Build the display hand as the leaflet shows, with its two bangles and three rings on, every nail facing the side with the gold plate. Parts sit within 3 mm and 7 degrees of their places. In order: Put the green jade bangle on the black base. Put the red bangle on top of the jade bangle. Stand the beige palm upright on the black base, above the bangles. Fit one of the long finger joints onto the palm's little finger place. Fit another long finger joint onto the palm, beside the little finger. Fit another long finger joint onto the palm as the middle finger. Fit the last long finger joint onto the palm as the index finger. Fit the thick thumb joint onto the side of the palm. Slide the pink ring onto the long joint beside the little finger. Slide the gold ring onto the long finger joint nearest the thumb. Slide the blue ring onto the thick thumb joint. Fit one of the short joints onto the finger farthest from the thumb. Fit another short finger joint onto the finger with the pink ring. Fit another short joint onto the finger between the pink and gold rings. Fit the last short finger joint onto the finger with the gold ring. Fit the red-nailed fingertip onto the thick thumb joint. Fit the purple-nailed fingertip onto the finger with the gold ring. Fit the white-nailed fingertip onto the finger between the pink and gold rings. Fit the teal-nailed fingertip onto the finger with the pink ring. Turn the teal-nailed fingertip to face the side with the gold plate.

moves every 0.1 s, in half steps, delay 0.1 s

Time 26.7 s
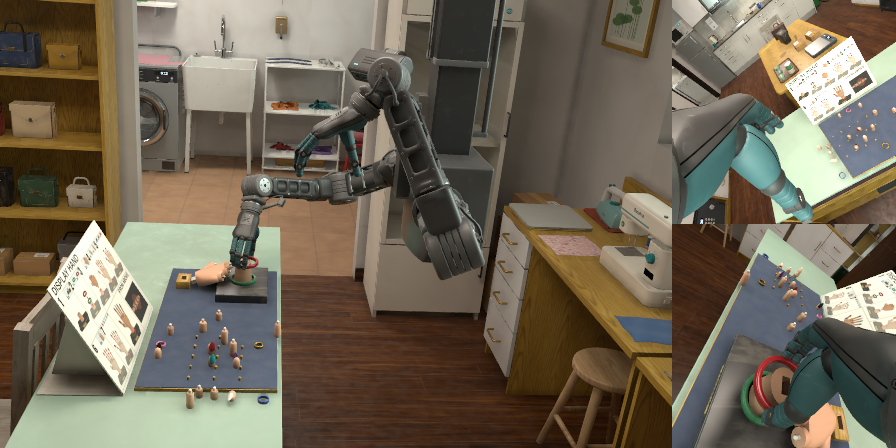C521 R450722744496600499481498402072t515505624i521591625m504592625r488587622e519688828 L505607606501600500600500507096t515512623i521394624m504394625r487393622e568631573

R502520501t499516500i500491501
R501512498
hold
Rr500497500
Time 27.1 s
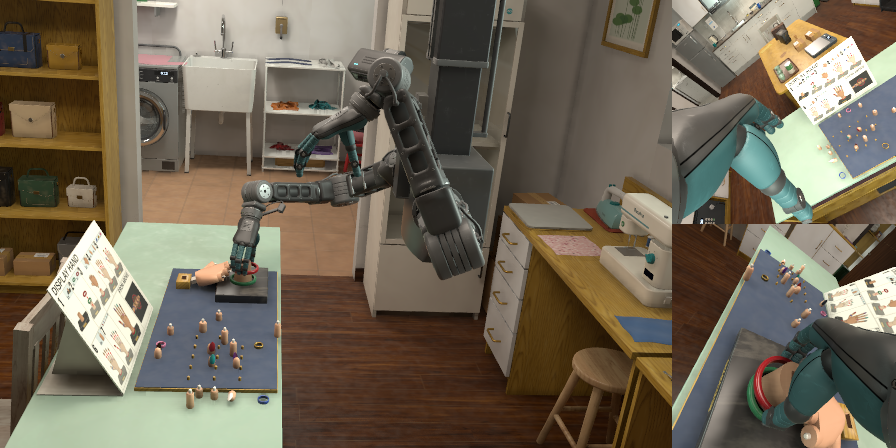C521 R450725744496600499481498402072t514505625i521591626m504592625r487587622e520689828 L505607606501600500600499507096t515512623i521394624m504394625r487393622e568631573

hold
R499500502
R500506500499500497500
R500514500
R500518500499500497500t501516499m500494500r500499500
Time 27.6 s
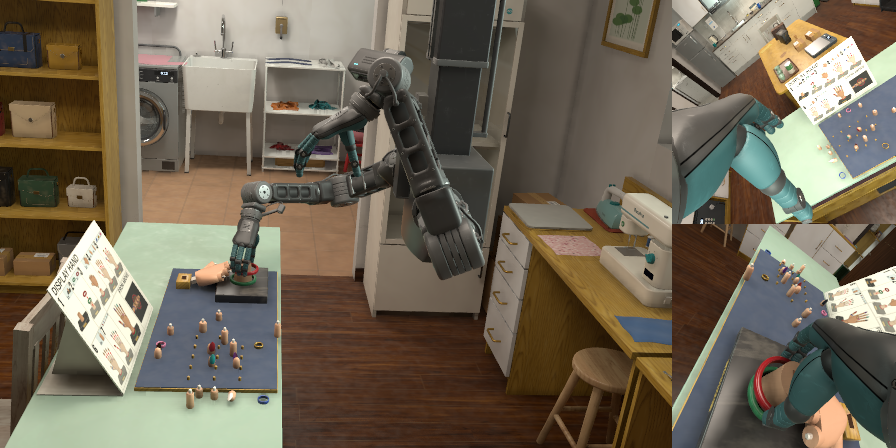C521 R450726744497600499481498402072t514505625i521591626m504592625r487587622e520689827 L505607606501600500600500507096t515512623i521394624m504394625r487393622e568631573

R500516500
R500514500
R500514500
R497512501
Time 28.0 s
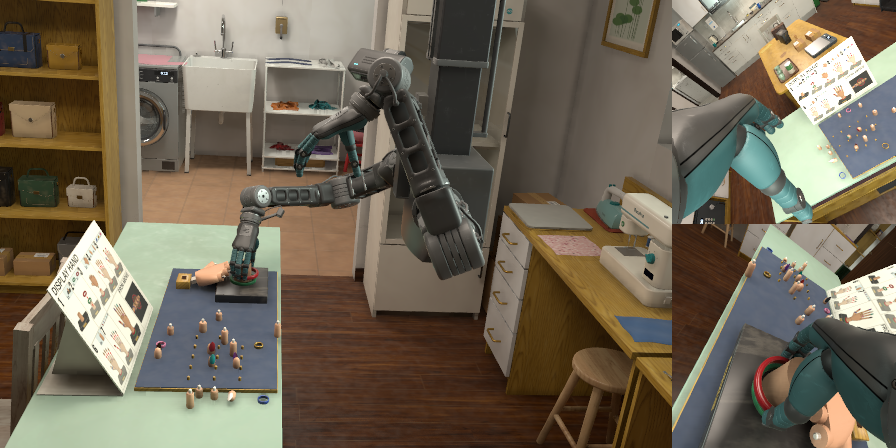C521 R450729744498600499481498402072t515505624i521591626m504592625r487587622e521690827 L505607606501600500600499507096t515512623i521394624m504394625r487393622e568631573

R493508500
R493504500
R494502498
R496502500
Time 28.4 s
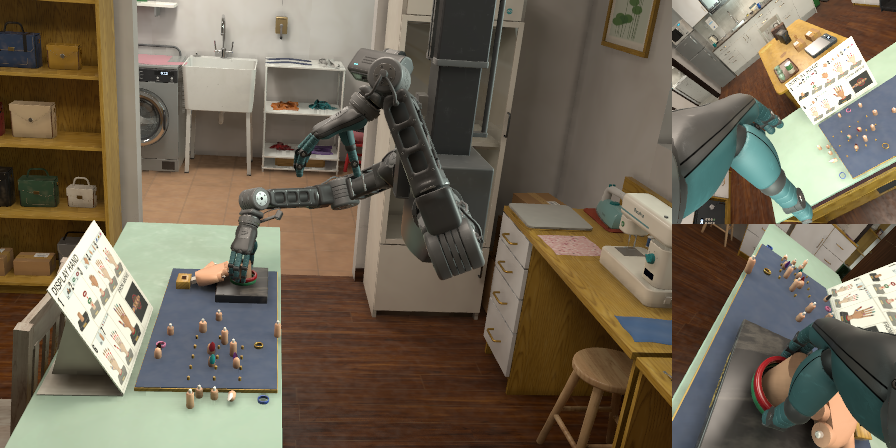C521 R449731744498600499481498402072t515505624i521591626m504592625r487587622e520691826 L505607606501600500600499507096t515512623i521394624m504394625r487393622e568631573

R498502499
hold
hold
Rt502516500i499491500r501498500
hold
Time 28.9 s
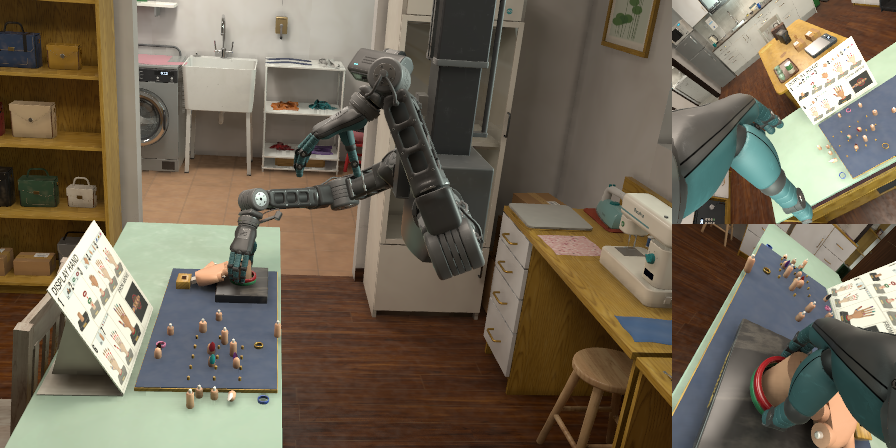C521 R449731744498600499481498402072t515505624i521591626m504592625r488587622e520691826 L505607606501600500600499507096t515512623i521394624m504394625r487393622e568631573

Rt501512500i499493500m500495500r500499500
Rt499504500i500498500m500499500
R500498500t499499500i500501500m500501500r500502500
Rt499497500i500503500m500504500r500504500
R500496500t499496500i500505501m500505500r500506500
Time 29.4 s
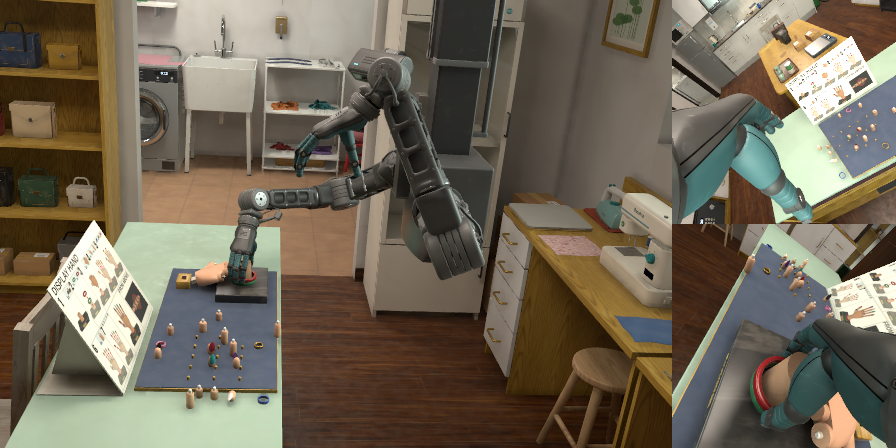C521 R449731744498600499481498402075t515503624i521592626m504593625r488587622e520691826 L505607606501600500600499507096t515512623i521394624m504394625r487393622e568631573

R500490500t500490500i500507501m500508500r500511500
R500482500i500505500m500505500r500510500
R499472502t500495500m500502500
R500460500i500501499
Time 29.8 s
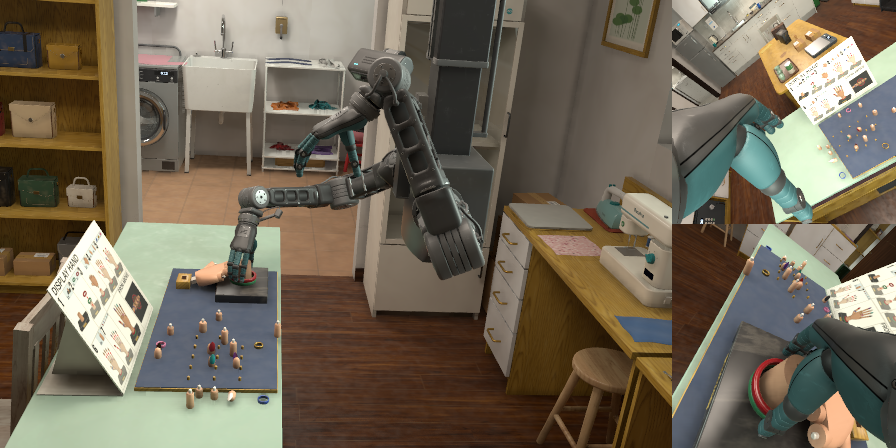C521 R449727744498600499481498402093t515493624i521599626m504601625r487600622e519690826 L505607606501600500600499507096t515512623i521394624m504394625r487393622e568631573

R500446500t500501500e489478507
R500440500r500501500e487474506
R499452502
R500468500
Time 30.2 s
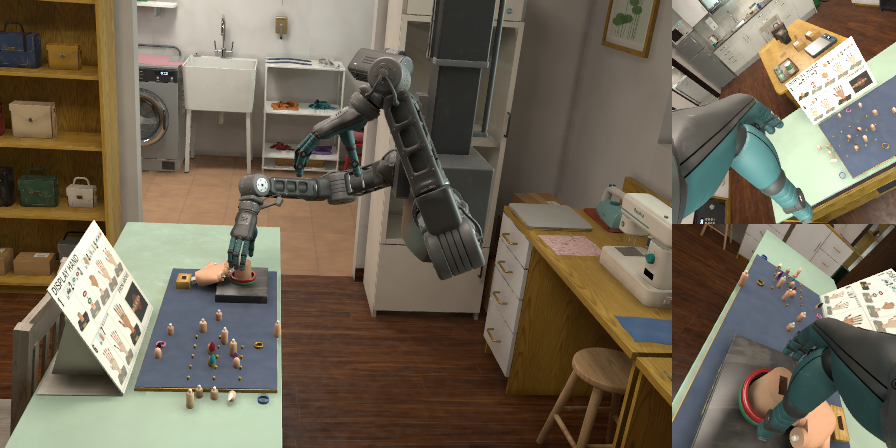C521 R449717744498600499481498402092t515494625i521600625m504601625r487601622e517685827 L505607606500600500600500507096t515512623i521394624m504394625r487393622e568631573

R501484498
hold
R500500500
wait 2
Rt500496499i500505498m500502499
Rt500486495i500515493m500510496r500506498
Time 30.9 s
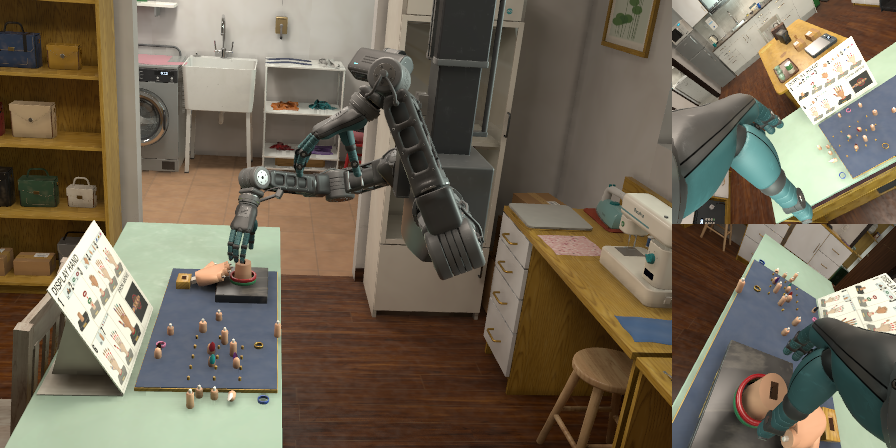C521 R449714744498600499481498402092t515493624i521600625m504601625r487601622e516685827 L505607606501600500600499507096t515512623i521394624m504394625r487393622e568631573

Rt500478489i500524486m500518491r500516492
Rt500477486i500522485m500520489r500520489
Rt500484487i500514489m500518488r500519488
Rt500493493
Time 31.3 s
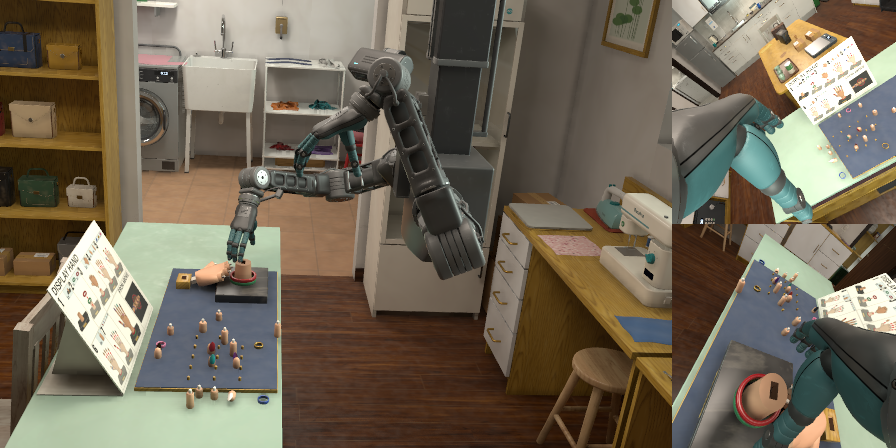C521 R449714744498600499481498402096t515469612i521626610m504621615r487619613e516685827 L505607606501600500600499507096t515512623i521394624m504394625r487393622e568631573

Rt500497496m500507495r500509494
Rr500505496
R500496500t500503503i500495505m500494505r500494505
R493484500501496498500t500512510i500489510m500488510r500488510
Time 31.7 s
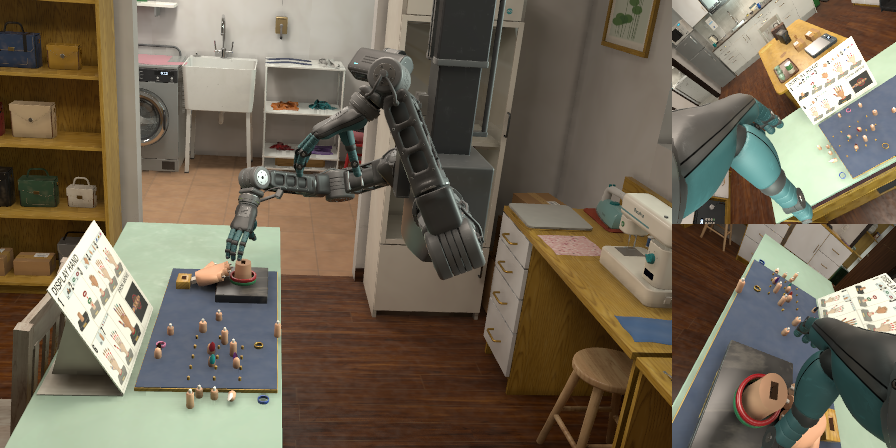C521 R449713744498600499481498402096t515465607i521628608m504629610r487628607e516685827 L505607606501600500600499507096t515512623i521394624m504394625r487393622e568631573

R482472503501492498500i500488509m500488509r500488509
R460480503500486496500t500509507i500493505m500495504r500495504
R443496504500482493500t500502502i500498501m500500499r500498501
R438516504501480491500t500499498i500497501m500499500
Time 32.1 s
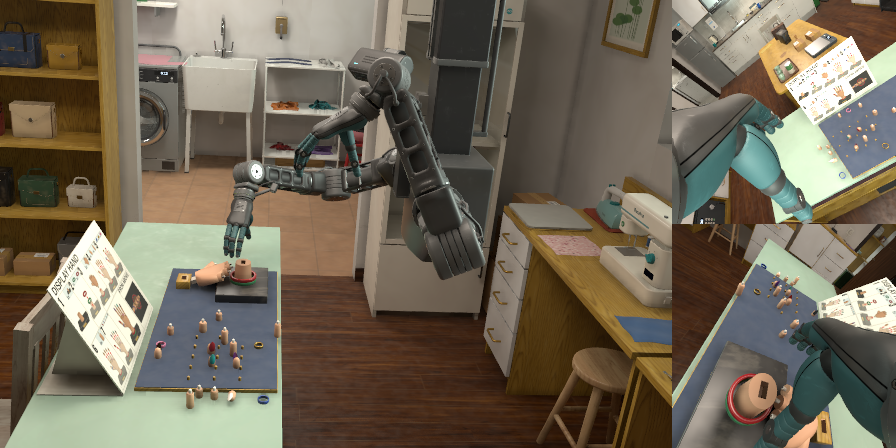C521 R443710745501600499489499401096t515477617i521617617m504618618r487618615e509683821 L505607606501600500600499507096t515512623i521394624m504394625r487393622e568631573

R443530504501478491500i500498501m500498501
R452544505501478491500t500501500m500498502
R460550503502482494500t500503502m500501500
R476546501500486496500t500509504i500496502m500498501
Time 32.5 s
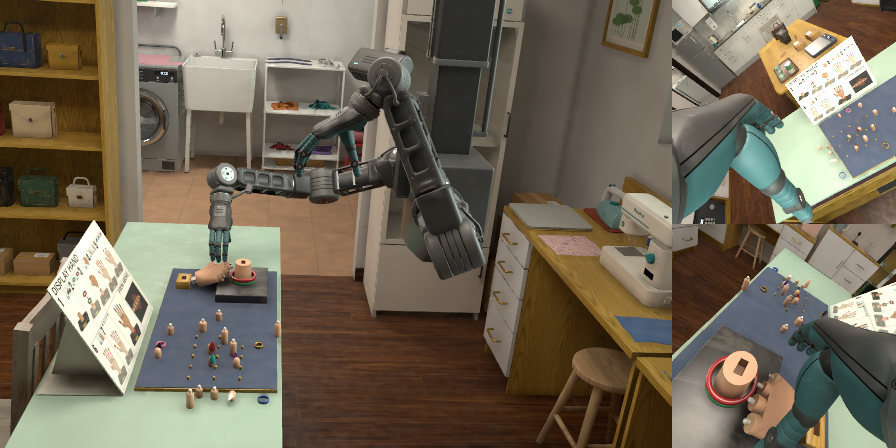C521 R432717746508600500505500400096t515476616i521616618m504617619r487617615e501681808 L505607606501600500600499507096t515512623i521394624m504394625r487393622e568631573

R489536502501492498500t500501501i500502499m501500500
R496520502t500503502i500499501m500498501
Rt500497499i500502500m500500501
R500500500500500500500
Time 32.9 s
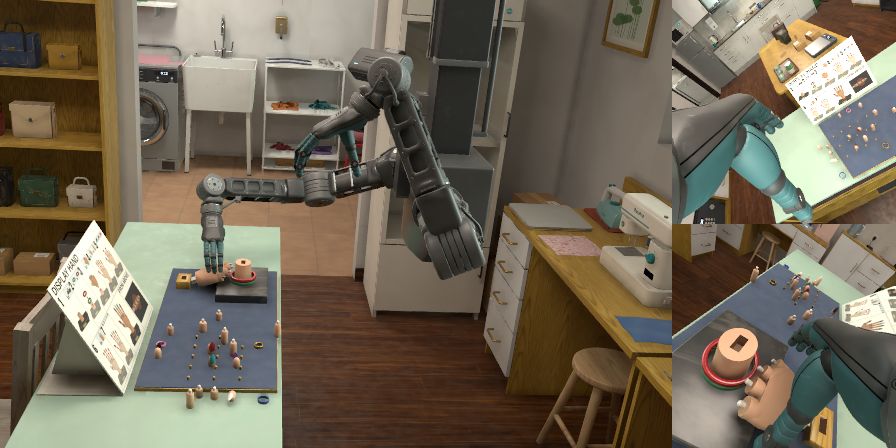C521 R429724746509600501510500400096t515480619i521615619m504616619r487617615e500682805 L505607606501600500600499507096t515512623i521394624m504394625r487393622e568631573

Rm500501500
R500502500
R503512499
R503524499501498498500
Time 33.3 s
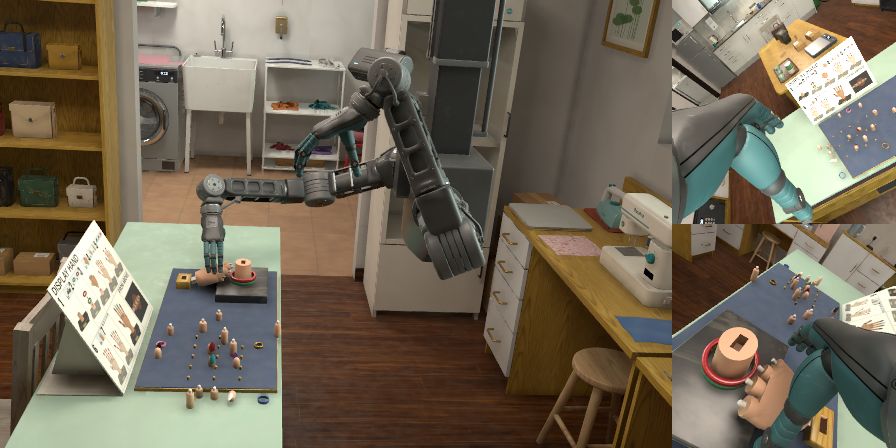C521 R429724746509600501510500400096t515478618i521616619m504617620r487617615e500682805 L505607606501600500600499507096t515512623i521394624m504394625r487393622e568631573

R503530499
R503530499
R502524501
R502518501
